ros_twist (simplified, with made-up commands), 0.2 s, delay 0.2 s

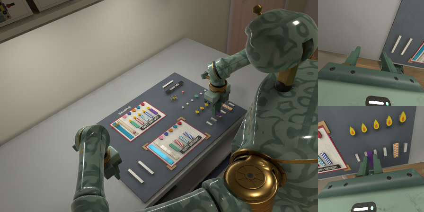R 338 -244 50, 0 0 -100, -27 -96 0, 14. L 493 269 110, 0 0 -100, -26 -96 0, 60. Base. Camera 35 591 893, 43 -60 -67, -85 -51 -8

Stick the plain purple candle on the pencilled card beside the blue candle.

right_twist: {linear: {x: 0.077, y: 0.179, z: -0.019}, angular: {x: 0.00, y: 0.00, z: 0.00}}
right_gripper: {position: 0.013}
left_twist: {linear: {x: 0.000, y: 0.000, z: 0.000}, angular: {x: 0.00, y: 0.00, z: 0.00}}
left_gripper: {position: 0.060}
cmd_vel: {linear: {x: 0.000, y: 0.000}, angular: {z: 0.00}}
